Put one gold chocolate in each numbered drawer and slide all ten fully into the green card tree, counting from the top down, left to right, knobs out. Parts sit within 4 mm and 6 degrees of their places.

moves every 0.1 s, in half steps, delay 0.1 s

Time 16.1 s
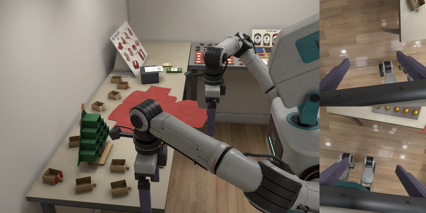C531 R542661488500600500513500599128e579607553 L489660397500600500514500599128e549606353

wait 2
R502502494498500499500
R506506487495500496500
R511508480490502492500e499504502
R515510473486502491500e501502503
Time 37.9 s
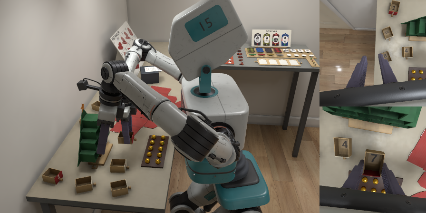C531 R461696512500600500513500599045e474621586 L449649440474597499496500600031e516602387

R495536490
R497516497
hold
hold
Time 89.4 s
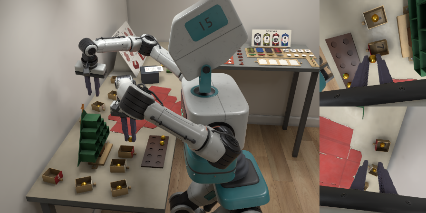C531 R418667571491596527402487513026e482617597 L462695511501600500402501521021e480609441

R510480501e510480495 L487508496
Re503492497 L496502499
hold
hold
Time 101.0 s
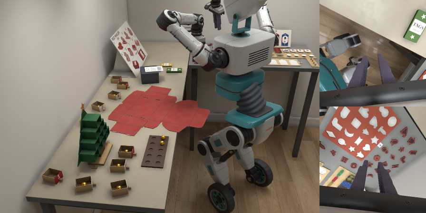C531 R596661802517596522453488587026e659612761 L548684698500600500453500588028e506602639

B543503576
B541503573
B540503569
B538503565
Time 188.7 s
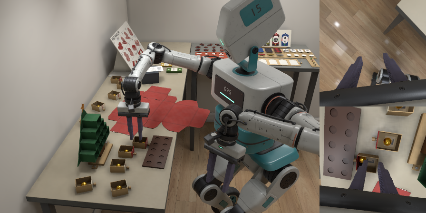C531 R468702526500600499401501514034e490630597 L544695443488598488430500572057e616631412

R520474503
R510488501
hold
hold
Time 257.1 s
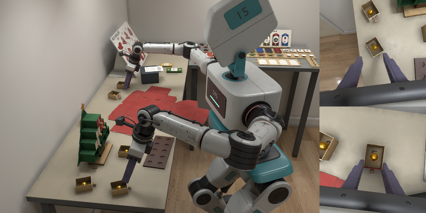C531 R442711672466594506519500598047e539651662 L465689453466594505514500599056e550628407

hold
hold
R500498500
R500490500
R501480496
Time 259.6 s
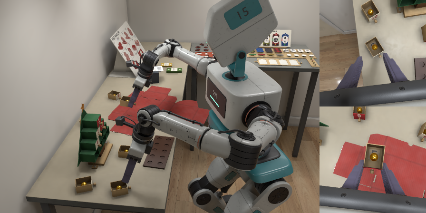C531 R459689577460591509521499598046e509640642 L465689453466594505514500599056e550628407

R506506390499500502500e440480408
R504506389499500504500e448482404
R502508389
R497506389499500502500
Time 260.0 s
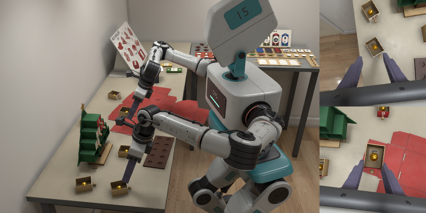C531 R460690553459591510522500598046e495636621 L465689453466594505514500599056e550628407

R491504389499500502500
R483500389499500504500
R475498392
R467498398e498494400
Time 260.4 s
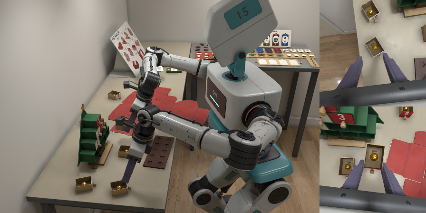C531 R459691529457590510523499597046e488635596 L465689453466594505514500599056e550628407

R464498414499498502500
R464496433499500504500
R467496461
R471498486
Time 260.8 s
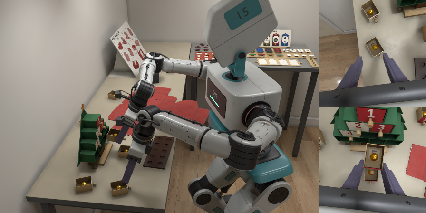C531 R452691509457589511523499597046e488635577 L465689453466594505514500599056e550628407

R482498498499498502500
hold
hold
R499500502
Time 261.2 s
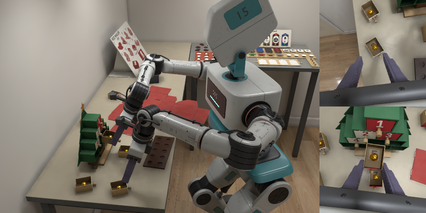C531 R448691507456589510523500597046e489635574 L465689453466594505514500599056e550628407

hold
hold
R497498501
R494498504
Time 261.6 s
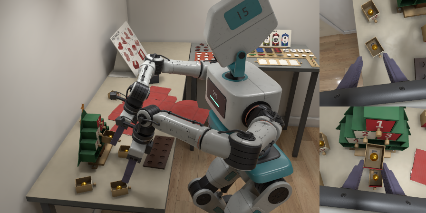C531 R448691508456589510523500597046e489635575 L465689453466594505514500599056e550628407

R491500503498502499500
R490504499
R491508497500500500500
R491506497
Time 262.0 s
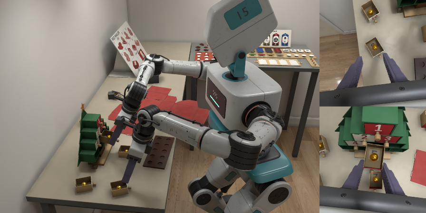C531 R446691508456589510523501597046e488635575 L465689453466594505514500599056e550628407

R489500502499496496500
R485494508497492491500
R480492510498490489500
R478492509498490487500
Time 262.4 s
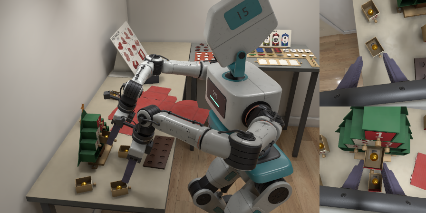C531 R443691509460591507519501598046e488636576 L465689453466594505514500599056e550628407

R477494507498492489500
R479496506498496493500
R484498503
R491500501500500500510
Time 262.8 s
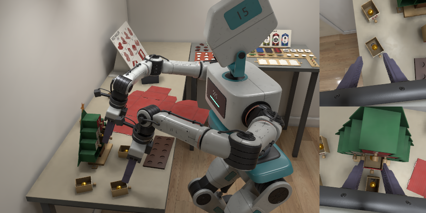C531 R438690510467594504515501599046e488637577 L465689453466594505514500599056e550628407

hold
hold
R500500500
R503500499
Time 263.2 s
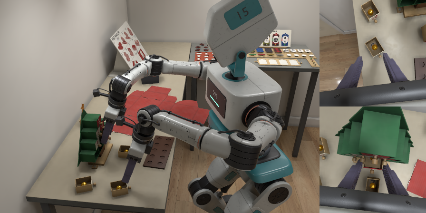C531 R437690510466594504515501599056e488637576 L465689453466594505514500599056e550628407

R522500499
R541500497e500490513
R546500503
R538502513
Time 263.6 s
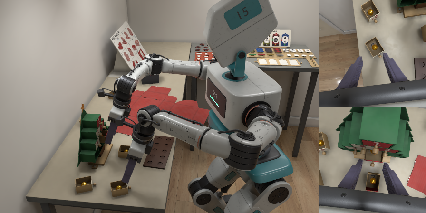C531 R443690510466594504515501599056e488636578 L465689453466594505514500599056e550628407

R527504526
R516504535503500499500
R505504529
R496502518
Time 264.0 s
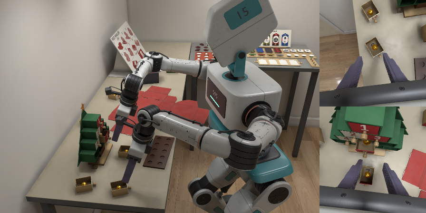C531 R448690515466594505514500599056e487636584 L465689453466594505514500599056e550628407

R487502508
R482500504
R478500503
R475500504
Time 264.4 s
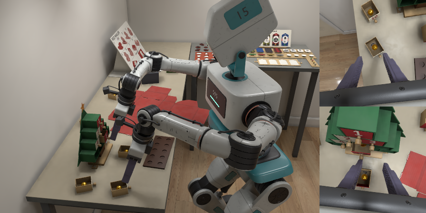C531 R445691517466594505515500599056e487636586 L465689453466594505514500599056e550628407

R476500502
R480500502
R489500502
R495500503
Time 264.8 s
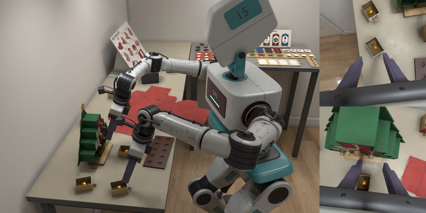C531 R441691518466594505515500599056e487637585 L465689453466594505514500599056e550628407

R506496500
R518494504
R528496524500502500500
R533500551500506500500
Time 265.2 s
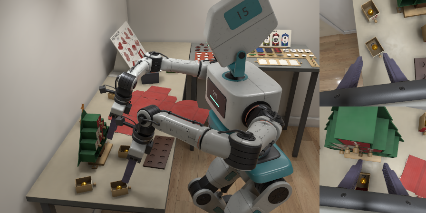C531 R443690519466594505515500599056e487636586 L465689453466594505514500599056e550628407

R533504579500508500500e507498580
R529508594500508500500e513500593
R518510603501510498500e519506595
R507510606501510498500e524510592
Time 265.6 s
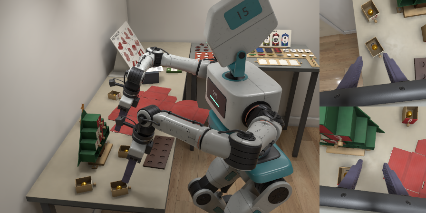C531 R450691537466594507520501598056e489636602 L465689453466594505514500599056e550628407

R498510607501510498500e529514590
R491510607501510498500e533512583
R483510606501510498500e536514575
R479508605501510498500e540512570
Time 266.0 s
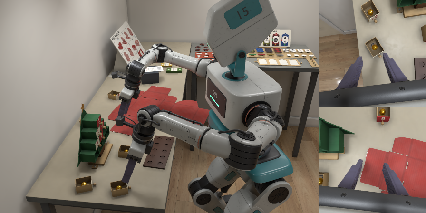C531 R448693560467594509527501596056e495639622 L465689453466594505514500599056e550628407

R481506606502510501500e541512565
R481504606502510501500e542514558
R481504606500510500500e545510555
R483504606500510500500
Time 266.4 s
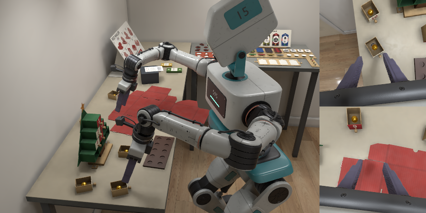C531 R444694583468594511534501594056e504642637 L465689453466594505514500599056e550628407

R486502605502510501500
R488500606502510501500
R487500607500510500500
R489500606500510500500
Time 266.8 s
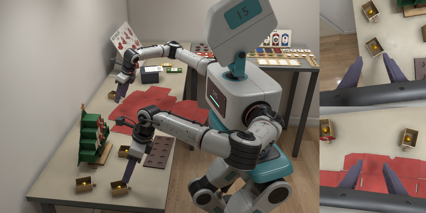C531 R441695606468594513541501591056e514645647 L465689453466594505514500599056e550628407

R490502604503510499500
R488502597502510501500
R489506583502508501500
R490512566500506500500
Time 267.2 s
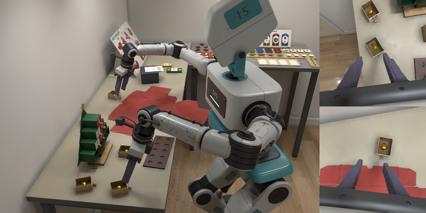C531 R438695628470594516548500588056e522647653 L465689453466594505514500599056e550628407

R490518541
R491520520
R496514507502500501500
hold
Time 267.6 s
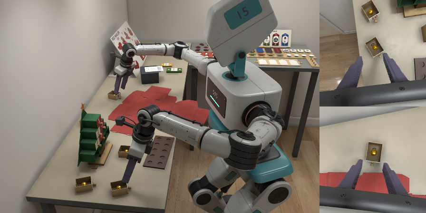C531 R436699636470594516549500587056e524648655 L465689453466594505514500599056e550628407

hold
hold
R496510501
R491522503
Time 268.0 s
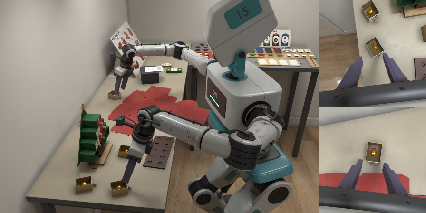C531 R436699636470594517549500587056e524648655 L465689453466594505514500599056e550628407

R487538506e497500497
R485546508502502501497
R487538508
R492528506500500500500
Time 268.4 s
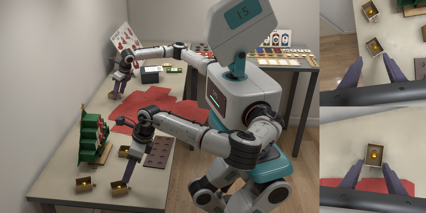C531 R433708637470594518550499587056e523649654 L465689453466594505514500599056e550628407

R495516503
hold
R500500500500500500497
hold
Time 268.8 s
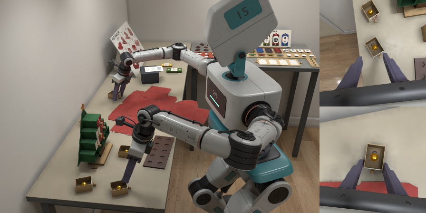C531 R432711638470594517550500587050e522650654 L465689453466594505514500599056e550628407

R500500500500500500497
hold
R500500500500500500497
hold
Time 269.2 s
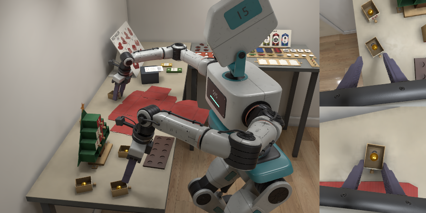C531 R432711638470594517550500587045e522650654 L465689453466594505514500599056e550628407

hold
R500498500
R500490500
R501480496
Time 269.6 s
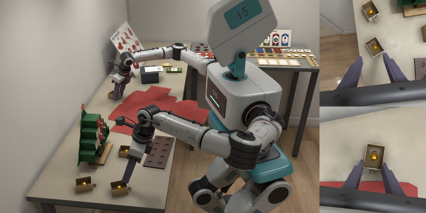C531 R433710638470594517550500587046e522650654 L465689453466594505514500599056e550628407

R505476479499498502500
R513476456501496503500
R521474431501496503500
R524474409501494503500
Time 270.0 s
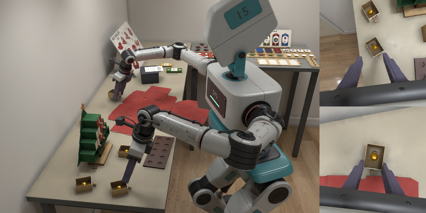C531 R435705631469593517548500588046e523649654 L465689453466594505514500599056e550628407

R528476398501492503500e478486484
R531478395499492502500
R533480395500492500500
R535484396500492500500
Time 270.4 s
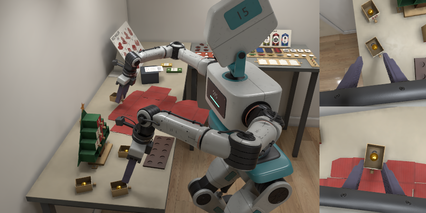C531 R441700609466593516543500590046e519647651 L465689453466594505514500599056e550628407

R533486395501494503500
R533488395501494503500e458484463
R536488394499492502500e455480453
R536488394499492502500e453482446
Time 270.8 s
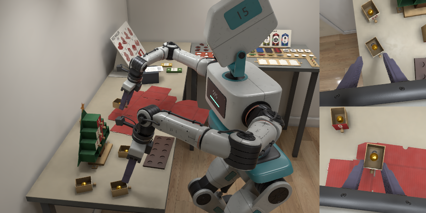C531 R449697586463592515538500592046e510644643 L465689453466594505514500599056e550628407

R534490393499492502500e450486437
R531488395501492503500e450482428
R528488393501492503500e452480418
R520488391501492503500e455482413
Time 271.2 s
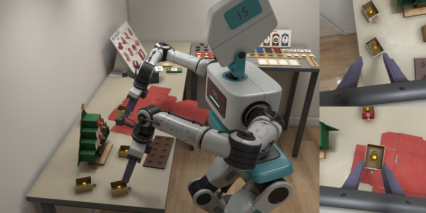C531 R456694563460591514533500594046e499640629 L465689453466594505514500599056e550628407

R511490387499492502500e461484404
R502490389499492502500
R488492391499492502500
R478492396499492504500
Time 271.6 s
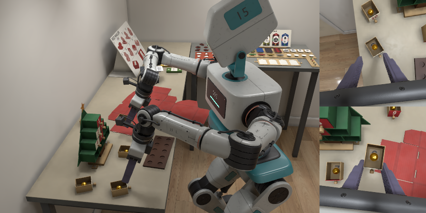C531 R458692539458590512528500596046e490637608 L465689453466594505514500599056e550628407

R473494411501492504500
R471496431
R469498460499496502500
R473498485
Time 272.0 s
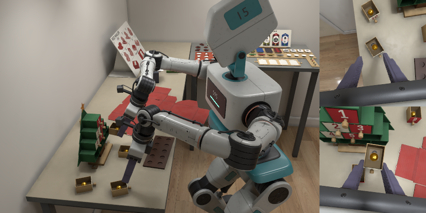C531 R452691521456589511524499597046e487636589 L465689453466594505514500599056e550628407

L500500500
R496500501
hold
hold
R495498503499498502500e501494504
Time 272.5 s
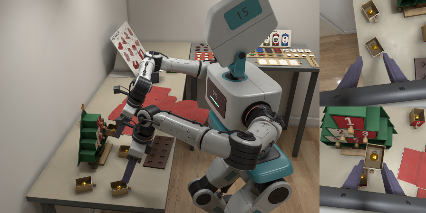C531 R450691520456589510523500597046e487636587 L465689453466594505514500599056e550628407

R491496503e502492507
R491498501
R490504499
R491506497
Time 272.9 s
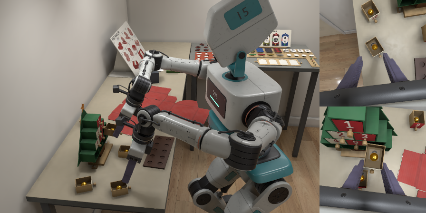C531 R448690520455589510522500598046e487635588 L465689453466594505514500599056e550628407

R490506499
R489500502499496496500
R485494506497492491496
R480492508496490488509
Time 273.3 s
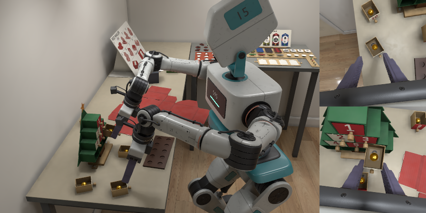C531 R446691520456589509521500598046e487636588 L465689453466594505514500599056e550628407

R478492508498490487500
R477494507499494489500
R479496506500496494500
R486498504
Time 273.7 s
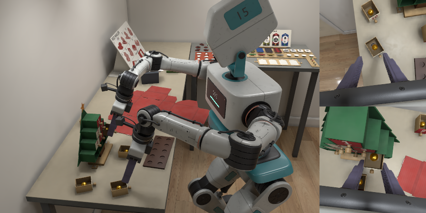C531 R441690522464593505514500599046e487637590 L465689453466594505514500599056e550628407

R491500501498498499510
R496500501500500500500
R502500501 L499500502
R522500497 L500500506
